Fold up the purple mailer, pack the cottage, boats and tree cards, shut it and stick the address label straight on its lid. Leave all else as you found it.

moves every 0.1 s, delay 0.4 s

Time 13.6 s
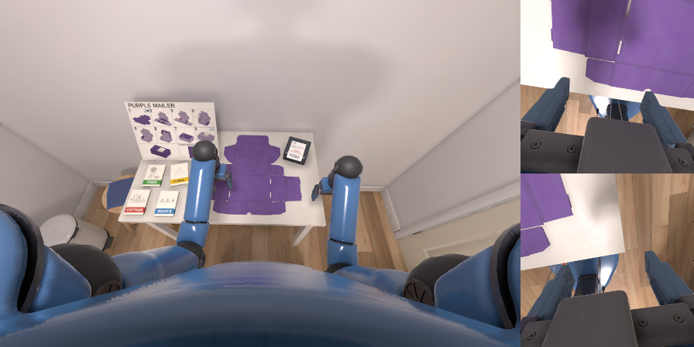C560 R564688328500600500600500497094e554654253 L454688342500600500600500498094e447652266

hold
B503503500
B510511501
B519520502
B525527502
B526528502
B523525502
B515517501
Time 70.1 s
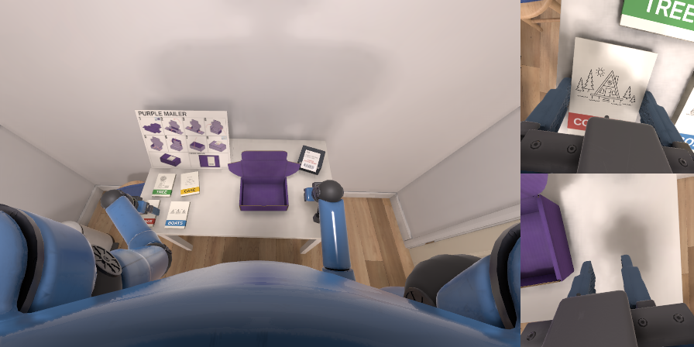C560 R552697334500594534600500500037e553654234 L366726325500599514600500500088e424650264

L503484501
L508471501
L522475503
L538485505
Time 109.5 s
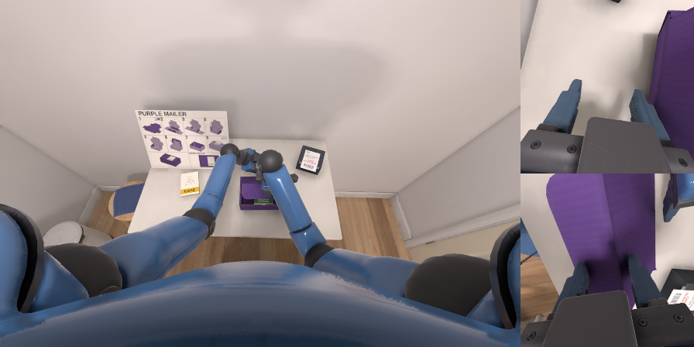C560 R506687339500599511500489599053e541651265 L501708380554580526501530405065e453643288

R500509505511500500496
R500510505512500500500
R500508505512500500492
R500508503512500500500
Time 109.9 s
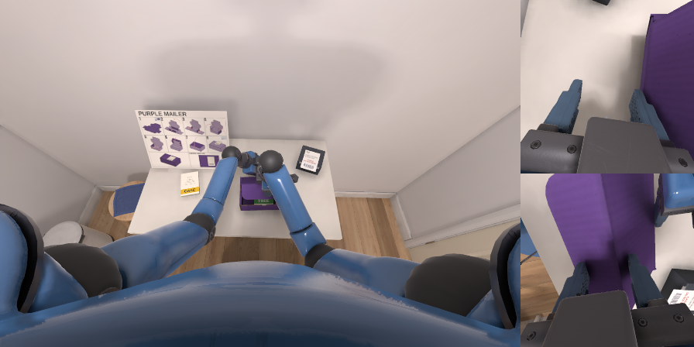C560 R506687339500599512500488599053e541651265 L501708376554580525500530405064e453645285

R500509500512500500500
R500512497514500500500
R500514495517500500497
R500516493518500500500
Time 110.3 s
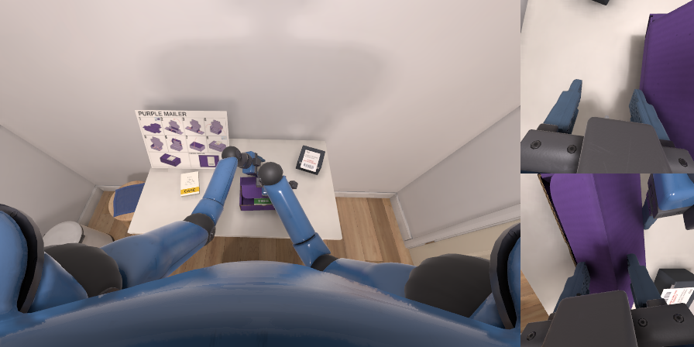C560 R506690341500596529500471596046e544653258 L501708376554581525499530404064e453645285

R500517492518500500500
R500518493517500500500
R500517494515500500509
R500512494505500500500
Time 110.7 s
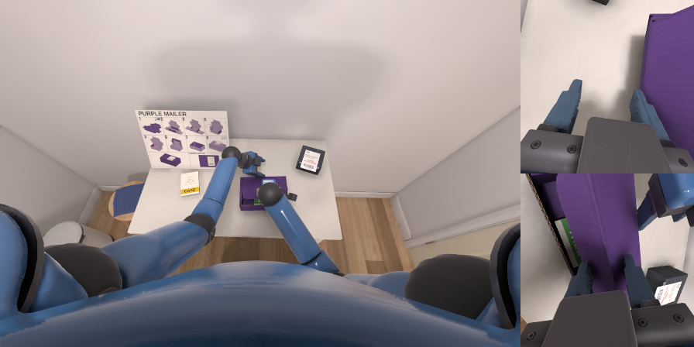C560 R506695339500587550500450587043e550654247 L501708376554581525500530404064e453645285

R500507494494500500517
R500504494490500500500
R500504494489500500515
R500506493486500500500
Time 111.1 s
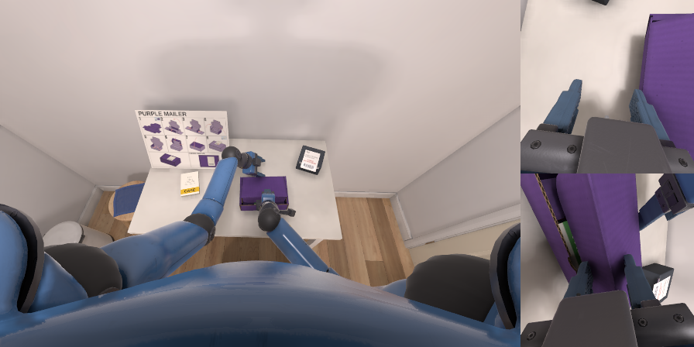C560 R506703336500573568500432573044e558654237 L501708376554580525500529404065e453645285

R500509492484500500500
R500512493487500500500
R500514495490500500500 L500499501
R500514497 L500497504
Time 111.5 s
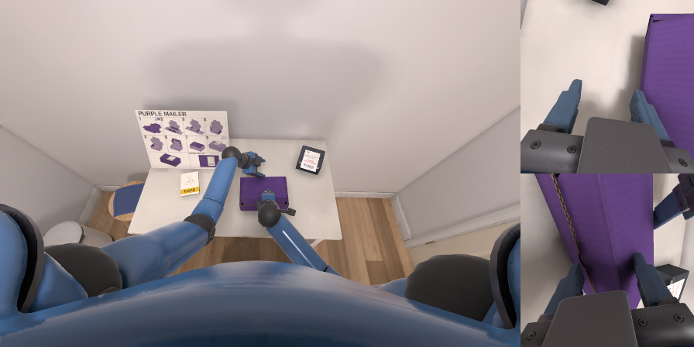C560 R506704334500583556500444583066e557654238 L501708376554581525500529404065e453645285

R500512498 L498493508
R500510499 L490482508
R500507500 L482474504500500501460
L480480493498499505460
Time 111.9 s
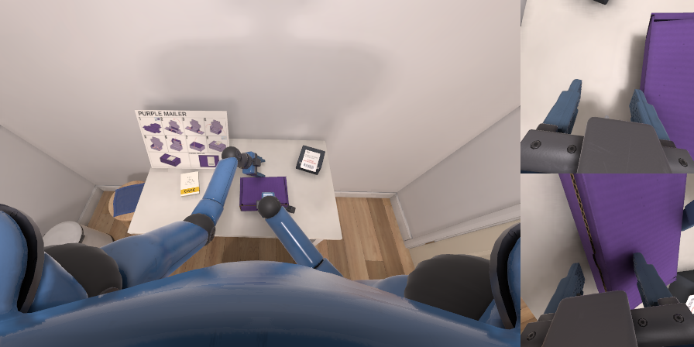C560 R506709331500591541500459591066e553654242 L501708376554581524500529404065e453645285

R500500500 L482490482496497510460
R500493500 L483495477495496512500
R500485501 L483496477494496512460
R500476504 L482496477494497513462
